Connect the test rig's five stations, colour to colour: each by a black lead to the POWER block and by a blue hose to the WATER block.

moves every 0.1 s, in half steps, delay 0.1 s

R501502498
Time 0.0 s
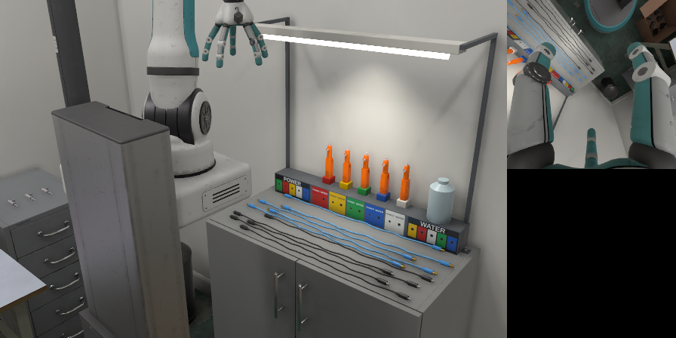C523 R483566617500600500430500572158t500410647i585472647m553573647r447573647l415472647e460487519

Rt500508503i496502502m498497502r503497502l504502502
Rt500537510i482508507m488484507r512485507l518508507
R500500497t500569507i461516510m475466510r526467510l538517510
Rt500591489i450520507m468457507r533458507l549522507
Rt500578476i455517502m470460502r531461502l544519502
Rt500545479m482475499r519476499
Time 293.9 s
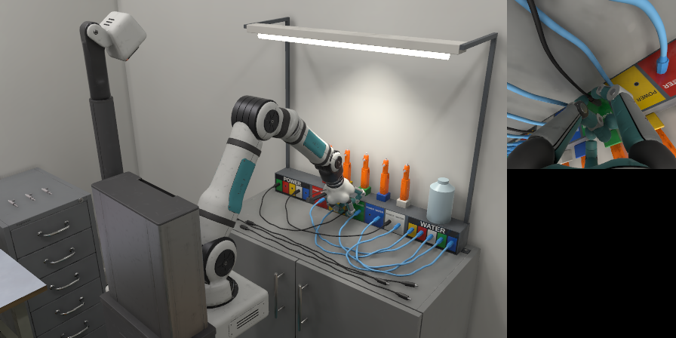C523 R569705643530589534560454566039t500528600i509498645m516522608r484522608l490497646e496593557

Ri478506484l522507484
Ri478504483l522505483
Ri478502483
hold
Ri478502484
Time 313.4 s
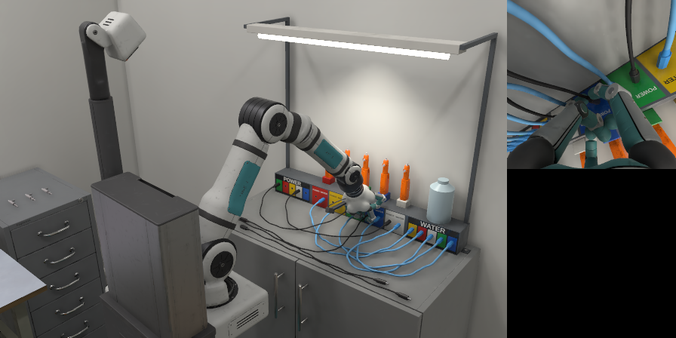C523 R585705633536584540556446562038t500528600i509494643m516521608r484522608l491494644e501593552

Ri479507484l521507484
R503502503i478505484
Rl521504484
Rl521503484
R503502503i496501496l504501495
Ri511497500l489497500
Rl489497500
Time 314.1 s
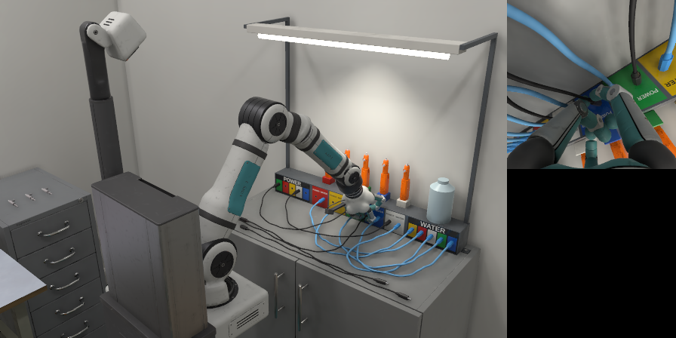C523 R584706632537584540556446563039t500528600i509497643m516522608r484522608l491497643e501593552

Ri511497500l488497499
Ri508498502l486498501
Ri504499503l483498505
Ri504500505l482498509
Ri503501505l487501508
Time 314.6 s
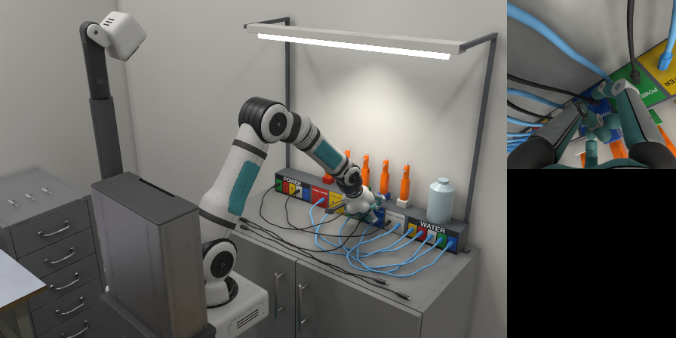C523 R585705633537584540556445562039t500528600i514495641m516521608r484522608l487495637e501593552

Ri505501505l491502507
Ri508501506l494503505
Ri504500502l495503505
Ri504499499l494502505
Ri505498498l491501506
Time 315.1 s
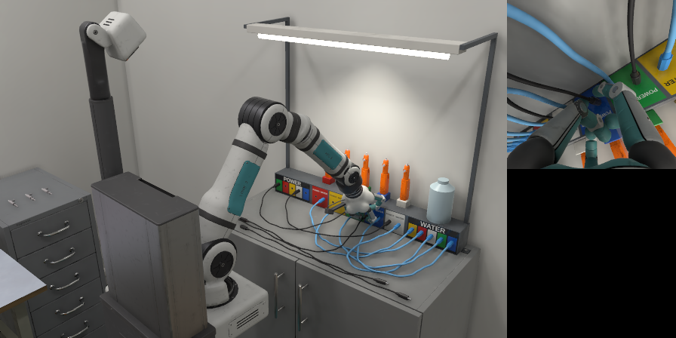C523 R585705632537584540556446562039t500528600i515495645m516522608r484522608l488497642e501593552

R500500500i502499498l488499506
R495484493499498502500i501499500l486498505
R484464487496494505500l485497504
R457454486495484506500i500500503l497498501
R426458489492472507500i498501503l507500499
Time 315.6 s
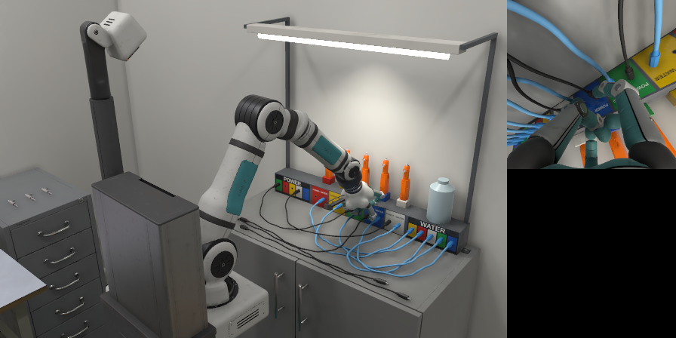C523 R582700631534585539555448565039t500528600i516495643m516522608r484522608l476495647e499591550

R403470499493458505500l510501499
R390484506495448503500i498501501l508501499
R388498512496446502500
R388506518496444502500i499500501
R390510519496444502500
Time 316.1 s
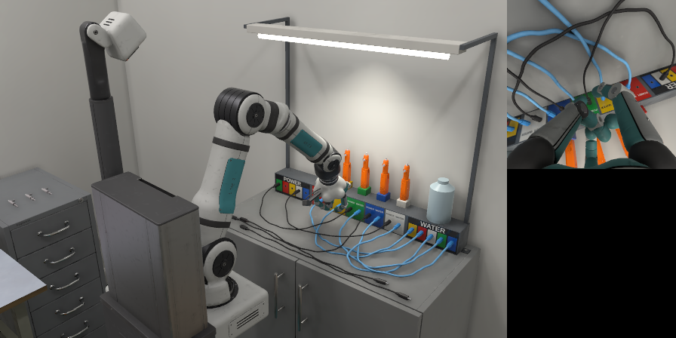C523 R553695632513588545523453585039t500528600i514495646m516522608r484522608l486495646e487584542

R391512520499444502500l501500501
R391510520499444502500
R390510519499444502500
R390510519497444500500
R391512520497444500500
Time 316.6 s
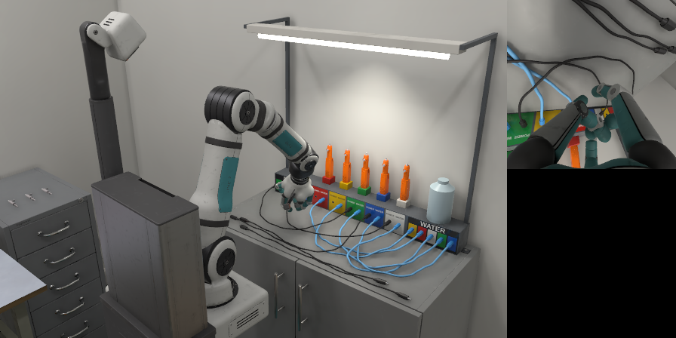C523 R522697638489590543476456586039t500528600i514495647m516522608r484522608l487495647e482583542

R391510520499444502500
R397510520499446502500
R411510515498454499500
R425508514500462500500
R444504509500472500500
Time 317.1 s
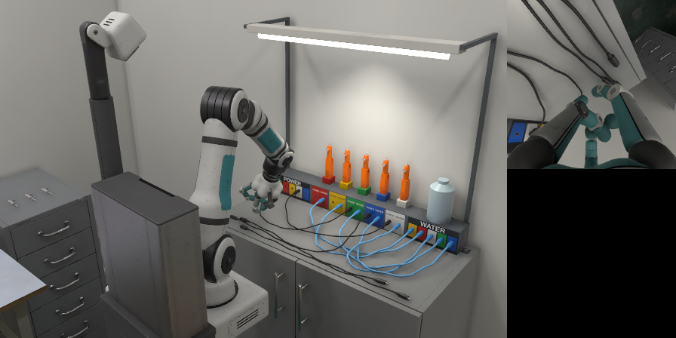C523 R494700643472591531438458566039t500528600i514495647m516522608r484522608l487495647e478584548

R462504505500482500500
R480502502499490502500
hold
R501500498502500501500
hold
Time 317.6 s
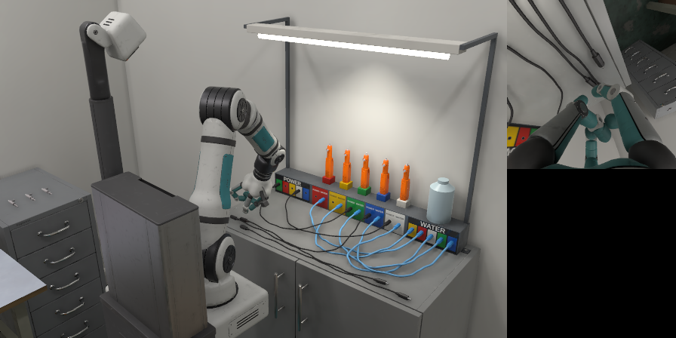C523 R487700645468591527430458558039t500528600i514495647m516522608r484522608l487495647e477585550

R501502498
R501506498
R497522503500498500500
R495538506
R495540506
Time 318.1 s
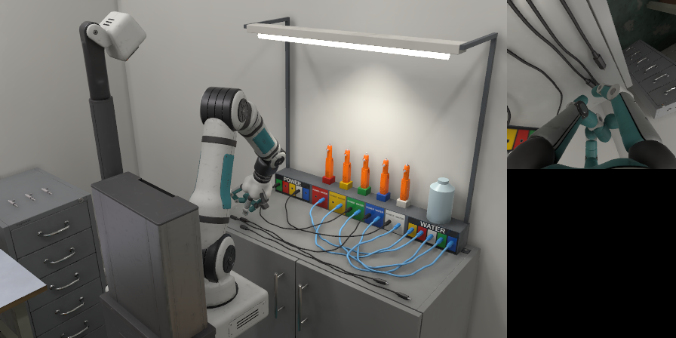C523 R486704645467591527430458557039t500528600i514495647m516522608r484522608l487495647e478586553

R497532503500498500500
R500524500
R502514501
R505508504
R508506506
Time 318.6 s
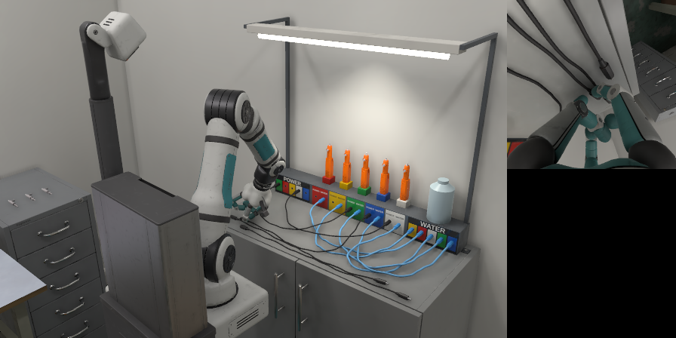C523 R486710646467591527429458557039t500528600i514495647m516522608r484522608l487495647e479588557

R505506504
R498508499
R497512497i499500499
R497514497
Rl499500500
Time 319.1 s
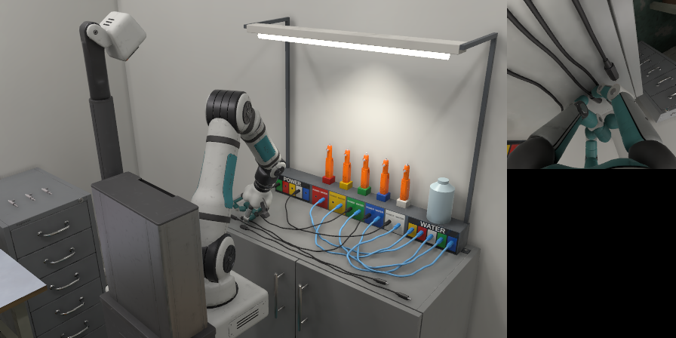C523 R487711647467591527429458557039t500528600i513496646m516522608r484522608l488496646e480589558

Ri501498501l497498501
Ri503497502l495496502
Ri504496503l494494503
Ri491501498l509500497
Ri480506486l520505486
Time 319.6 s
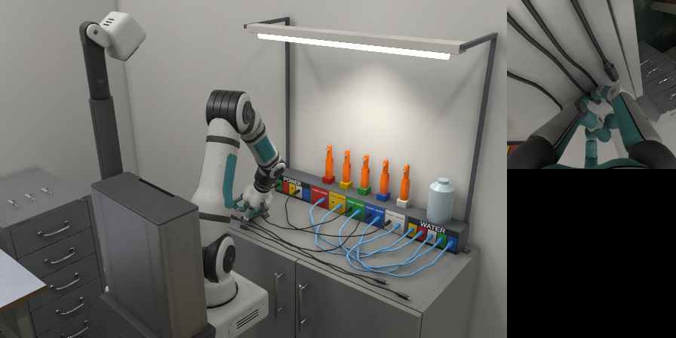C523 R486712647467591527429458557039t500528600i511497645m516522608r484522608l488497646e480589558

hold
Ri485503489l515503488
Ri487499491l514500490
Rl512500492
R501502498i487498492
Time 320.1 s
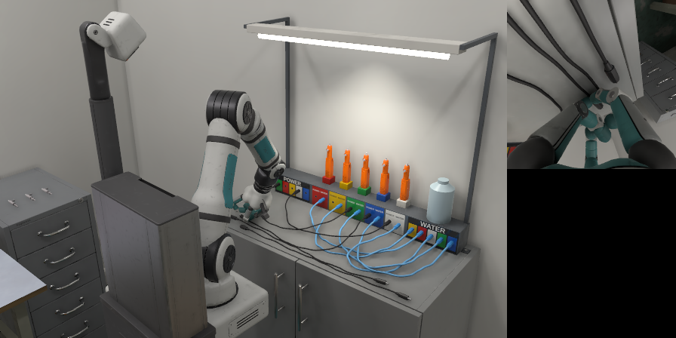C523 R486712647467591527429458557039t500528600i506501642m516522608r484522608l493500642e480589559

hold
hold
hold
R501480498500502500500
R501458498500506500500
R504450501500520497500
